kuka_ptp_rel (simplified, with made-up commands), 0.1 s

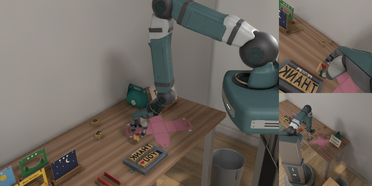R joints 24 63 124 -45 16, 469 -157 75, 10 14 -98, 80 -60 0, 15, tips 15 27 125, 15 69 125, 7 44 63. Torso joints 829. Base. Camera 347 900 811, 9 -89 -45, -100 -9 -3

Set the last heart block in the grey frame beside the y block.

PTP_REL {A1 -0.31, A2 0.49, A3 3.71, A4 -4.43, A5 0.44}
GRIP(0.0)
